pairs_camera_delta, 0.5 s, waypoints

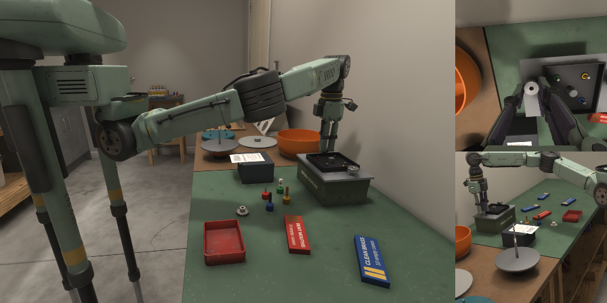R 328 -24 780, 2 94 34, 3 34 -94, 25. Base. Camera 382, -2 -94 -35

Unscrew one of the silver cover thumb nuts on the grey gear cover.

position x=+2 y=+0 z=-1 rotation rx=-0.7 ry=-57.4 rz=-21.2 grip=-10
